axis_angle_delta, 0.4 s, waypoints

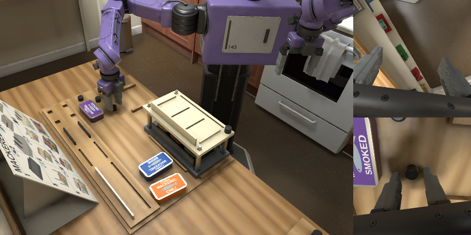R 254 -516 38, 0 0 -100, -80 61 0, 38. L 346 97 258, 0 0 -100, 0 100 0, 94. Base. Camera 1132 -341 757, -74 6 -67, 4 100 4

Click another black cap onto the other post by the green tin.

right position: 0.0 0.0 -1.1; rotation: 0.53 -0.50 -0.68 0.2
left position: 0.0 0.0 0.0
base: 0.0 0.0 0.0
